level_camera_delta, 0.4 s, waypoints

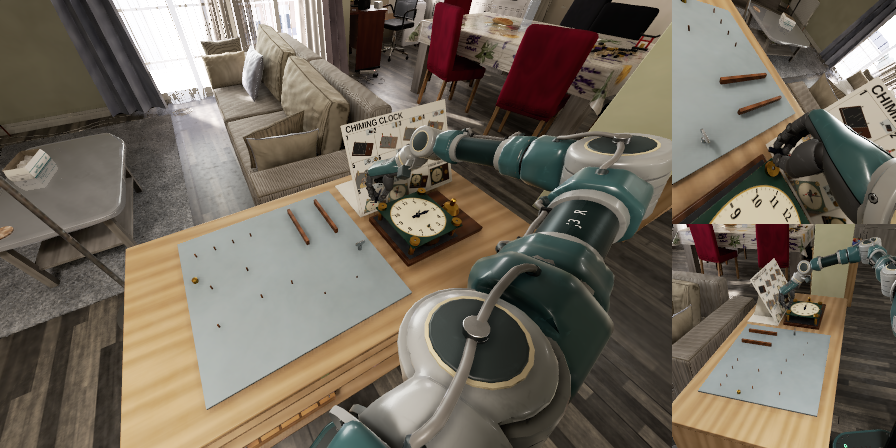R 123 511 585, 1 100 -1, -85 1 53, 5, tips 16 36 125, 24 56 126, 6 56 126, -10 42 58, -22 41 53. Base. Head -49 47. Camera 640, 0 73 68, 100 0 0

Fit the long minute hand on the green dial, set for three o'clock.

R570483485499449501495t501508498i499496499m501497499r500500500l501499501 B500500500 E501500
